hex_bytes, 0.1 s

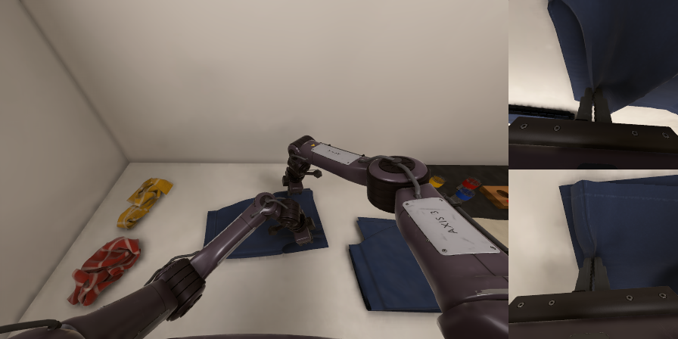R 161 666 499, -1 99 11, 8 11 -99, 4. L 205 668 297, 50 87 4, -8 -1 100, 3. Base. Head 0 46. Camera 1502, 0 72 69, 100 0 0

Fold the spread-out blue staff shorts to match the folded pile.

7FF7FA8028138007FFF5B8017DE80C800800800F40800800800800800
